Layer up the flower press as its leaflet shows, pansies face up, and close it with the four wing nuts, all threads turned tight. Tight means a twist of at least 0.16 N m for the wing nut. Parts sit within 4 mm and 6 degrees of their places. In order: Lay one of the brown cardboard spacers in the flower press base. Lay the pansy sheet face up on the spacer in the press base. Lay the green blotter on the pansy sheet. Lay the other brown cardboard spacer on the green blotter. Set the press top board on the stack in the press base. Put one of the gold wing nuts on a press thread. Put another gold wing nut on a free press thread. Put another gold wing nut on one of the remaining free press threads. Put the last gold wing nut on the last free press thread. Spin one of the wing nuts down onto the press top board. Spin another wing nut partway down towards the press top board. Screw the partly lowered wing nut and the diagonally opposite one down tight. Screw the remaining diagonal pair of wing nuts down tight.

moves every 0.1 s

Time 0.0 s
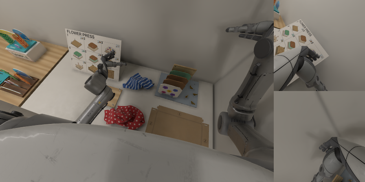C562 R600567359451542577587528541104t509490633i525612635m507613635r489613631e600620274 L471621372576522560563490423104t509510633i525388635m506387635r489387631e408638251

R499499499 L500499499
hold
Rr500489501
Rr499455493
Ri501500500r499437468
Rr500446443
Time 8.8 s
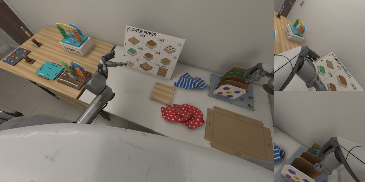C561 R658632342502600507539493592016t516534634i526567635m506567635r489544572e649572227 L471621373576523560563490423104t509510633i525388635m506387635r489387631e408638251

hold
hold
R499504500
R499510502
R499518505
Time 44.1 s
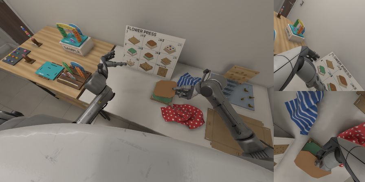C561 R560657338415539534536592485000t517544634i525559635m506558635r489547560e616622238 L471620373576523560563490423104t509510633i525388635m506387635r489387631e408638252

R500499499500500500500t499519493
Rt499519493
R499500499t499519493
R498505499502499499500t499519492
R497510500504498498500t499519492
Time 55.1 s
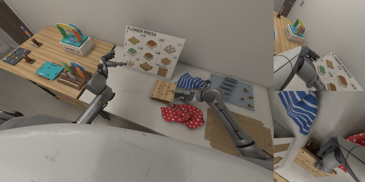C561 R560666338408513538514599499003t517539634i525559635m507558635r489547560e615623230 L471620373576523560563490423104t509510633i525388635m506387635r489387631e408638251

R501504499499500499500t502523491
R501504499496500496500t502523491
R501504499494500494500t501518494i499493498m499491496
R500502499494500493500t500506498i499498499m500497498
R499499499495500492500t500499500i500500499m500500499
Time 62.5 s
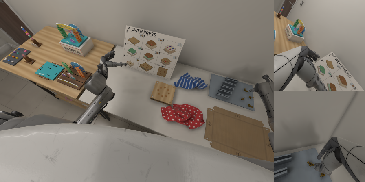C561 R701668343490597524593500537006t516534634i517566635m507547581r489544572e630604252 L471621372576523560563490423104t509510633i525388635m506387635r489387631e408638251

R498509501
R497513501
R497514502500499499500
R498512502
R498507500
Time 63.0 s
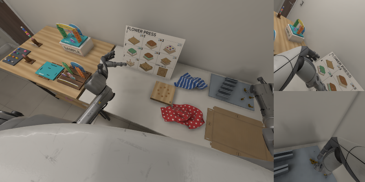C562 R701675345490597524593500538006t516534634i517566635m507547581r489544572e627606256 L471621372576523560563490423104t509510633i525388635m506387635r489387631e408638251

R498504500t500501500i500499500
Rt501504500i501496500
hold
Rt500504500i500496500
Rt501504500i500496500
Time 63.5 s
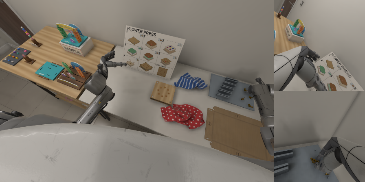C562 R701677345491597524593500538000t516538634i517562635m507547581r489544572e627606257 L471621372576523560563490423104t509510633i525388635m506387635r489387631e408638251

Ri500496500
Rt501504500i501496500
Rt501503500i501496500
Rt501504500i501496500
Rt500502499i500497499m500500499r500500499
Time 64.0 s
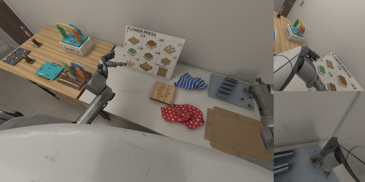C561 R701677345491597524593500538000t517542634i518558636m507547580r489544572e627606257 L471621372576523560563490423104t509510633i525388635m506387635r489387631e408638251

R499497499t500505498i500495497m500500497r500500497
R499491499m500500496
R498483499500499500500t501507498i501494498r500500497
R492470499500497500500t501506499m500500497r500500497
R484458499500495500500t500506499m500500497r500500497
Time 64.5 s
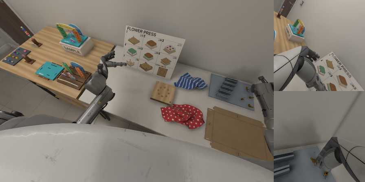C562 R700670345490597524592500539000t517543634i518558635m507547576r489544568e629605252 L471621372576523560563490423104t509510633i525388635m506387635r489387631e407638251

R466451498500493500500i501493498m500500497r500500497e515494464
R448450498500492501500e512495461
R434455498500491501500t500506498m500501498r500501498e507498466
R428461498500490501500
R424469498500490501500
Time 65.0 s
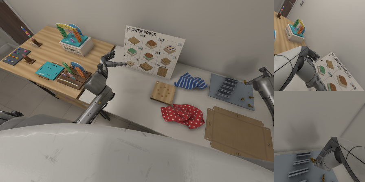C561 R673647345488597522586499552000t517543634i518558636m507548572r489544564e633604234 L471620373577522560563490423104t509510633i525388635m506387635r489387631e407638252

R422474499500490501500
R420479500499490502500e495507496
R419483500499490502500e494508502
R418488501500490501500e490511508
R418493502500489501500
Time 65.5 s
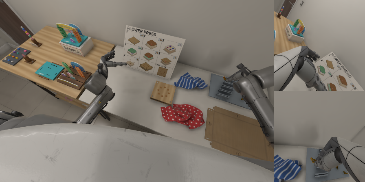C561 R636637344484597520577499564000t517543634i518557636m507548572r489545564e629609231 L471620373576523560563490423104t509510633i525388635m506387635r489387631e408637252

R419500504500489501500
R419507506499488501500
R421515507499488501500e476521522
R424523508500487501500e474520519
R431533508500487501500e472520514
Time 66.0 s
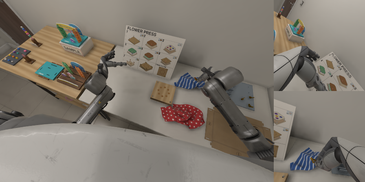C562 R591642348480597516560500580000t517543634i518557636m507548572r489545564e618620241 L471620373576523560564490423104t509510633i525388635m506387635r489387631e408638251

R439540507500487501500e472519510
R455542506500489501500e478515504
R470540504500491501500e485511500
R485531501501494501500
R495520500501497500500
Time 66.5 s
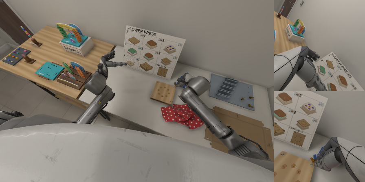C562 R569662351477597511545500589000t517543634i518557636m507548572r489545564e608627243 L471620372576523560563490423104t509510633i525388635m506387635r489387631e408638251

R499510499
hold
hold
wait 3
R501499499
hold
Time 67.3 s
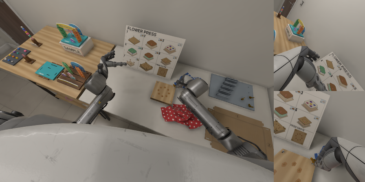C561 R569665351477597512544500590000t517543634i518557636m507548572r489545564e607628242 L471620373576523560563490423104t509510633i525388635m506387635r489387631e408638251

hold
hold
R500501499
R500503499
R500505499501500499500
R500506499501500498500
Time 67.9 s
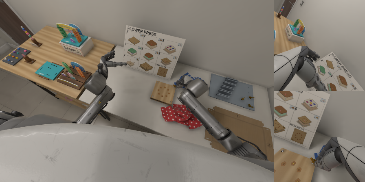C561 R570666351477597512544500590000t517543634i518557636m507548572r489545564e606628242 L471620373576523560563490423104t509510633i525388635m506387635r489387631e408638251

R500505499
R500504500
R500503500
hold
R500500499
hold
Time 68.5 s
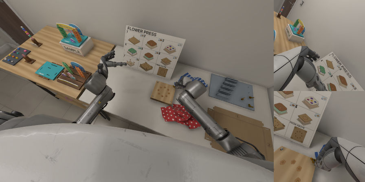C561 R570669351479597512544498590000t517542634i518557635m507548572r489545564e606628241 L471620373576523560563490423104t509510633i525388635m506387635r489387631e408638252

hold
R500499499t500505499i501496499
R500498499t500502500i500499500
Rt500499500i500500499
R500496499i500500499
R502487499499498496500t500499500i500501500
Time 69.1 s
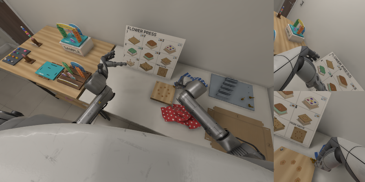C561 R570668351479597512544498590000t517541635i518559635m507548572r489545564e606628241 L471620373576523560563490423104t509510633i525388635m506387635r489387631e408638251

R506476499497496492500t500499500i500501500
R517465499494494486500t500497500i500503500e523479524
R530458499492492481500t499494500i499507500m500500502r500499504e532470529
R547458497491492480500i499507500m500501504r500499506e538464522
R561463495492493481500r500499506e541461509
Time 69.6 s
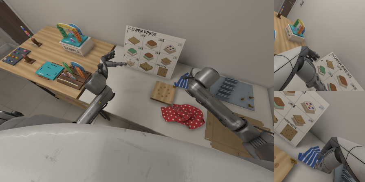C562 R583651350504600501534498594004t516536635i517564635m507548574r489544567e619617251 L471620372576523560563490423104t509510633i525388635m506387635r489387631e408638251

R571470493494494485500m500500502e541459495
R575477491495495488500m500500502r500500502e539459484
R579484489496496491500e536460476
R581490489497497494500m500500502e531462472
R582495489e526465471
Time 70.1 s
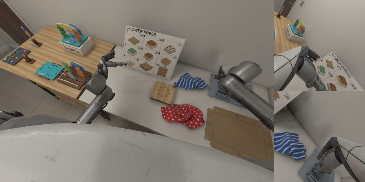C561 R624641345524597493525500597006t516535635i517566635m507549578r489543571e638596241 L471620372577523560563490423104t509510633i525388635m506387635r489387631e408638251

R583499489m500499501e520468473
R583504488m500499501e515473477
R582507488e511477483
R581513488m500499501e507484491
R580518487e504491499
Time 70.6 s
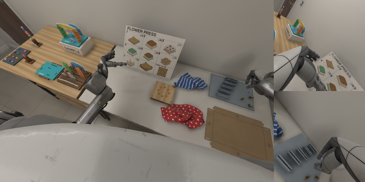C561 R668644339524597493525501597006t516535635i517566635m507548579r489543571e646581231 L471620373577523560563490423104t509510633i525388635m506387635r489387631e408638252

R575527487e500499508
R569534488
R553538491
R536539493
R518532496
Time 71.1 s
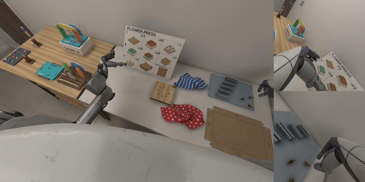C561 R702663334524597493525500597005t516535635i517566635m507547580r489543571e644584239 L470621373576523560563490423104t509510633i525388635m506387635r489387631e407638251

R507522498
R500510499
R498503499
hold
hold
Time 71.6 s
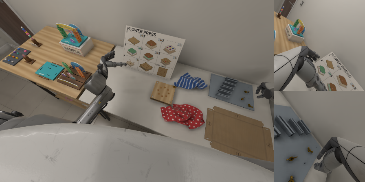C561 R703667333525597493525500597005t516535635i517566635m507547580r489543571e642587242 L470621373576523560563490423104t509510633i525388635m506387635r489387631e407638251

hold
R498499499
R498494499
R498485499
R497474504
R495466511
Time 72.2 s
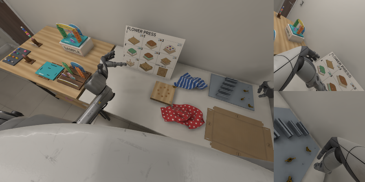C561 R703664333525597493525500597005t516535635i517566635m507547580r489543571e644585240 L470621372576523560563490423104t509510633i525388635m506387635r489387631e407638251

R493471518
R491487524500501500500
R490507525
R492525520500501500500
R496530512
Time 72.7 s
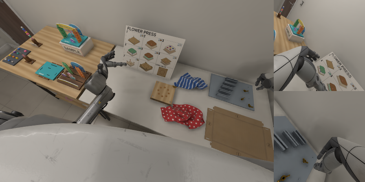C562 R700660345524597493526500597005t516535635i517566635m507547580r489543571e641586250 L471621373576523560563490423104t509510633i525388635m506387635r489387631e408638251

R499524505
R500512501
R500504498
hold
hold
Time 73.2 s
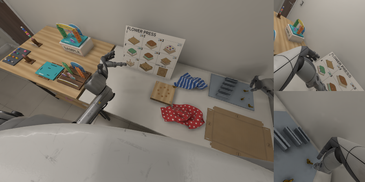C561 R700668347525597493526500596005t516535635i517566635m507547580r489543571e638590255 L471621372576523560563490423104t509510633i525388635m506387635r489387631e408638251

hold
hold
hold
R497497499
hold
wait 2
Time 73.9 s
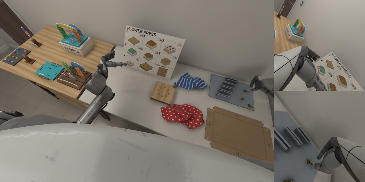C561 R700667347525597493526500596005t516535635i517566635m507547580r489543571e638590254 L471621372576523560563490423104t509510633i525388635m506387635r489387631e408638251

R499501500
R500504499
R500509499500501500500
R501513498
R501514498500501499500
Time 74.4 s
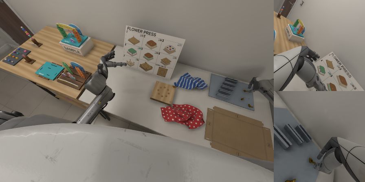C562 R700673347524597493527500596005t516535635i517566635m507547580r489543571e636592257 L471621372576523560563490423104t509510633i525388635m506387635r489387631e407638251

R500512499500501499500
R500508499
R500504499t501503499i500499500
R499501499t501507499i500496500
Rt501506500
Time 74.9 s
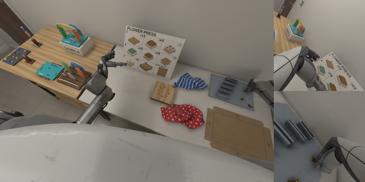C562 R701677347525597492528500596000t517539634i517564635m507547580r489543571e634594260 L471621372576523560563490423104t509510633i525388635m506387635r489387631e407638251

Ri501496500
Rt501503500i501495500
Rt501504500
Rt501505500i500495500
Rt500500499i500498500
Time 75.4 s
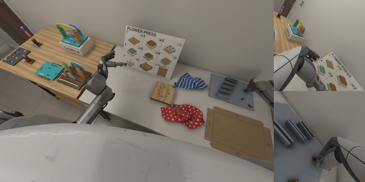C562 R701676346525597492528500596000t517543635i518560636m507547580r489543571e634594260 L471621372576523560563490423104t509510633i525388635m506387635r489387631e407638251

Rt500504498i501495498m500500499r500500499
Rt500505498i501494498m500500496r500500497
R499497499t501507498
R499491499t500506498m500500497r500500497
R497482499t500506498i501494498m500500497r500500497
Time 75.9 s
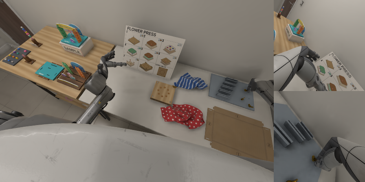C562 R701674346525596492528500596000t517544634i518559636m507547576r489543568e634594260 L471621372576523560563490423104t509510633i525388635m506387635r489387631e407638251

R490471499501497500500t500505499m500500497r500500497
R481462500500493500500t500505499m500500497r500501497
R463456503500490501500e520478470
R444456506500488501500e517478469
R431461507500487501500e512484476
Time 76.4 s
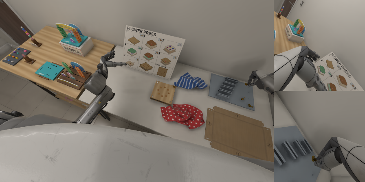C561 R687656349526596496515500599000t517543635i518558636m507547572r489544564e643585245 L470620372577523560563490423104t509510633i525388635m506387635r489387631e407637251

R426466508500488501500e507489485
R423472508500488501500
R422476509499488501500
R421479509499489501500
R420481509500489501500
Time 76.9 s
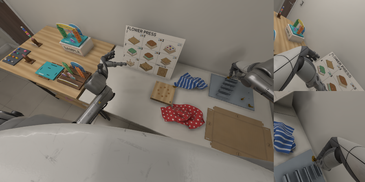C561 R644641354527596502493500600000t517543635i518558636m507547572r489544564e645583241 L471620373576523560563490423104t509510633i525388635m506387635r489387631e408638251

R419484508500488501500
R419486509500488501500
R419489509499488501500
R419492509499487501500
R420495508500487501500
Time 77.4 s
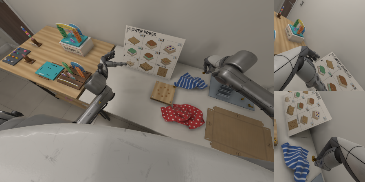C562 R602636359525596508471500596000t517543635i518558636m507547572r489544564e639590252 L471620372576523560564490423104t509510633i525388635m506387635r489387631e408638251

R420499507500487501500e478517535
R421504506500486501500
R423508506500484500500
R425516506500483500500t500506498m500500499r500501499
R429523505500483501500
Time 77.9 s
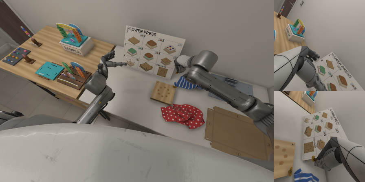C562 R562641364523596514446500584000t517543634i518558636m507547572r489545564e625601270 L471621372576523560564490423104t509510633i525388635m506387635r489387631e408638251

R436532504500483501500
R444539503500483501500
R459542502500485501500
R475540501500489501500
R489531499501493501500
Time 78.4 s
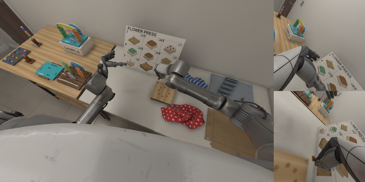C562 R539661366518597518426501568000t517543634i518558636m507547572r489545563e611610278 L471621372576523560563490423104t509510633i525388635m506387635r489387631e408638251

R497521499501496501500
R500510499
R501503499
hold
hold
hold
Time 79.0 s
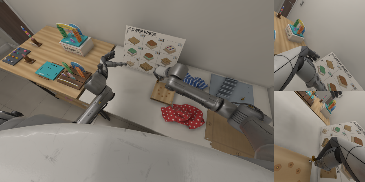C562 R538665366517597520425500566000t517543634i518558636m507547572r489545563e609612277 L471621372577523560563490423104t509510633i525388635m506387635r489387631e408638251

Rt500505498
R501499499t500505498
R501500499t500506498
R501500499t500506498
Rt500506498
Rt500506498
Rt500506498
R500500498501500500500t500506498
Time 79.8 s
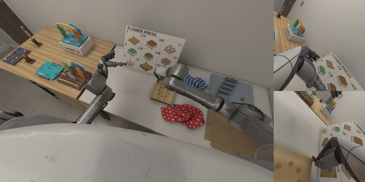C562 R539665366517597520425500566000t517543634i518558636m507547572r489545563e609612277 L471621372577523560563490423104t509510633i525388635m506387635r489387631e408638251

R501501498502500501500t500506498
R501503498503500502500t500505499
R502505498505500503500t500505499
R501506498t500506498
R501505498502500501500t500506498
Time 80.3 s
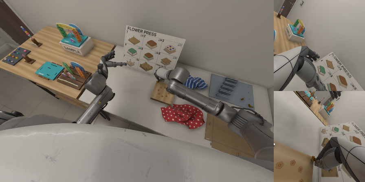C562 R539668366514596525425494566000t517543634i518558636m507547572r489545563e610614272 L471620372577523560563490423104t509510633i525388635m506387635r489387631e408638251

R500503499t500506498
R500503500t500505498
Rt500505498
Rt500506498
Rt500506498
Rt500506498
Rt500506498
Rt500503499i501497499
Rt500499500i500499500
R500498499i500501500
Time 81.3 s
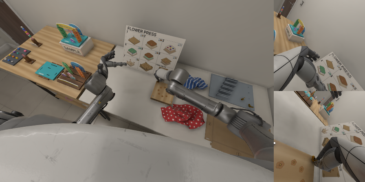C562 R539669366513596525425493566000t517543634i518559636m507547571r489545563e609615272 L471621372577523560563490423104t509510633i525388635m506387635r489387631e408638251

Rt500499500
R502493498500503501500t500499500i500501500
R504486498500508502500t500499500i500501500
R511478495500515503500t499495500i499505499m500500501
R522469492499523504500t499494500i499507499m500499503r500499504
